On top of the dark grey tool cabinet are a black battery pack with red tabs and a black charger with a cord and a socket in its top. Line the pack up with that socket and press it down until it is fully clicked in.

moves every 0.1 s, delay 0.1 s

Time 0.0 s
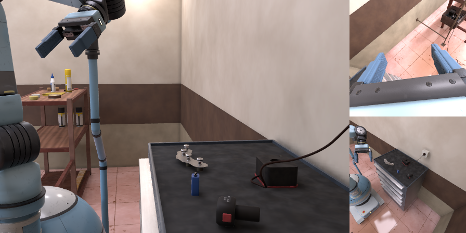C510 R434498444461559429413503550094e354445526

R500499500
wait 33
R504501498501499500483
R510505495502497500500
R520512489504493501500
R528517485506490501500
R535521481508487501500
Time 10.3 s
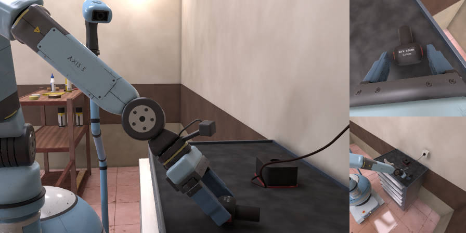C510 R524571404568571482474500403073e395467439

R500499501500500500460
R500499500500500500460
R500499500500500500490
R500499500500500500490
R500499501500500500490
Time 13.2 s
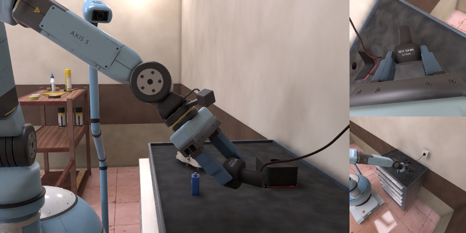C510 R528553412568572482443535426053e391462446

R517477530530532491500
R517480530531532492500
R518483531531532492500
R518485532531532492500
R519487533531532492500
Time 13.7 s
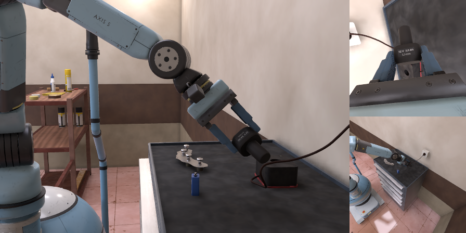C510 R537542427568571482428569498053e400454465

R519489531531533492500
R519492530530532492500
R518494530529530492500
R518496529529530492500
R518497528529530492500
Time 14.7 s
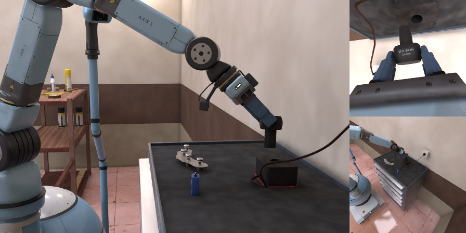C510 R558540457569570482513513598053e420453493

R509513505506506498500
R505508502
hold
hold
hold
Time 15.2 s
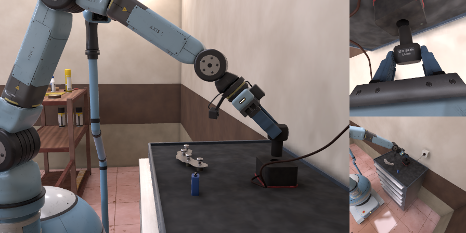C510 R563546460569570482526500597053e426455495

hold
hold
hold
hold
hold
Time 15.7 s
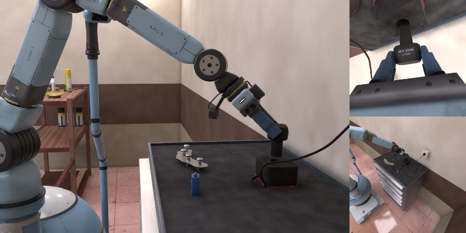C510 R563546460569570482525500597053e426455495

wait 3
R500501500
R499504499
R499506499
R500506500
R500508500
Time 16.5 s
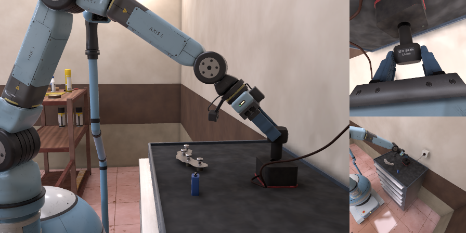C510 R563548460569570482525500597053e427455495

R500508500
R500505501
R500501501
hold
hold
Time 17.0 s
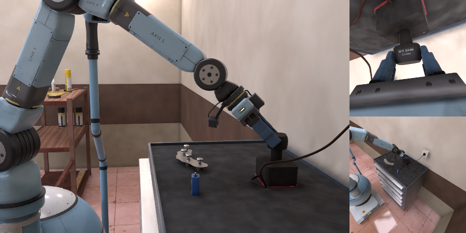C510 R563552460569570482525500597053e428456495

hold
R500503500
R500508500
R500513501
R499514501
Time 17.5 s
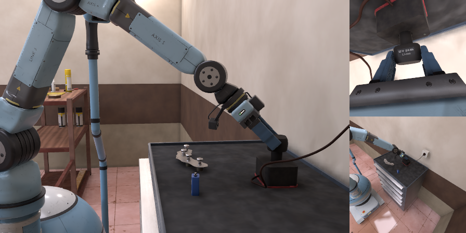C510 R563554460569570482525500597053e429457494

R499513501
R500510500
R501507500
R501506500
R502507500
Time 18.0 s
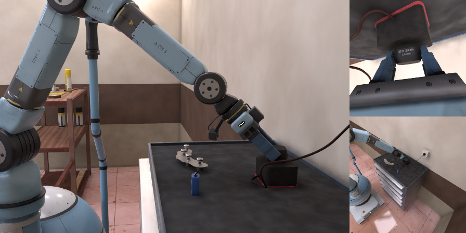C510 R563560460569570482525500597053e432459494

R502509500
R503512500
R504514499
hold
hold
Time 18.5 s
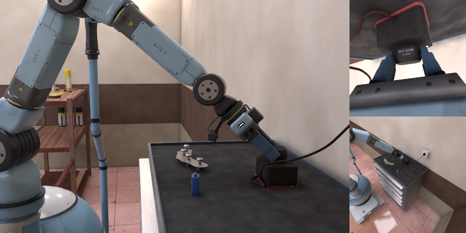C510 R563561460570569481525500597053e433459494

hold
hold
hold
hold
hold
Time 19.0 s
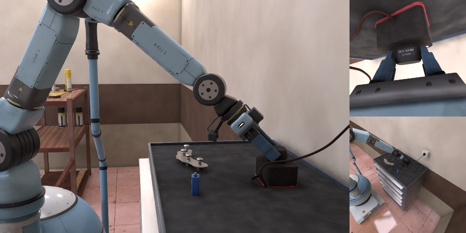C510 R563561460570569481525500597053e433459494

hold
R502508500
R501503500
R500501500
R500500500501500501517
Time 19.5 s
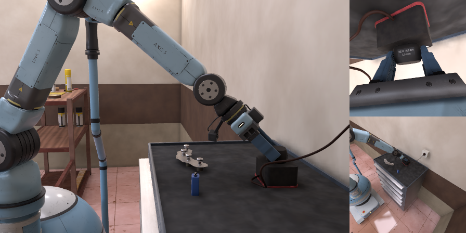C510 R563561460570569482525500597053e432459494

hold
hold
R500499501500500501500
hold
hold
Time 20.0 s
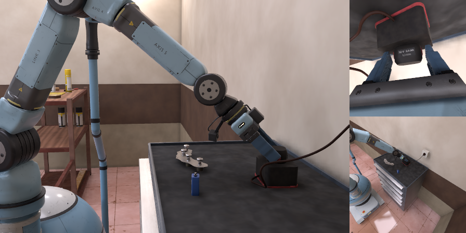C510 R563561460569570482525500597070e432459494

R499498500
R495494501
R491488502
R484477505
R478468506
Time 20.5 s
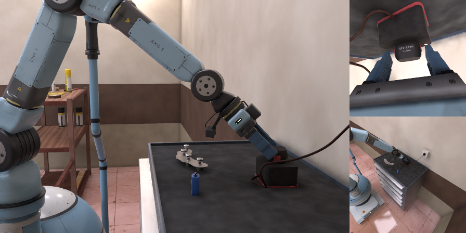C510 R560558460569570482525500597070e430457494

R474462507
R475462507
R477463507
R481468505
R487477503
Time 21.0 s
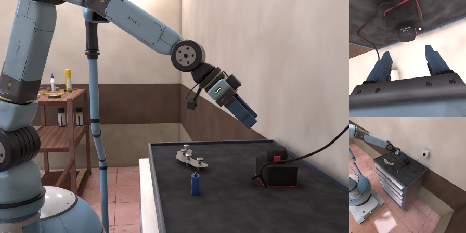C510 R548539464569570482525500597070e412449499

R492486502
R496493501
R499497501
hold
hold
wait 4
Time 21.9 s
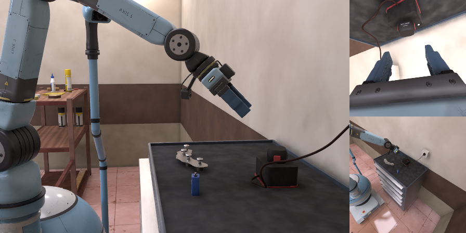C510 R545534465569570482525500597070e406447500

hold
hold
hold
hold
hold
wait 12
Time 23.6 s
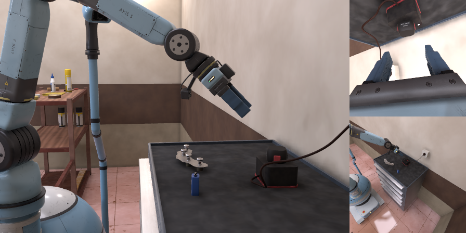C510 R545534465569570482525500597070e406447500

done
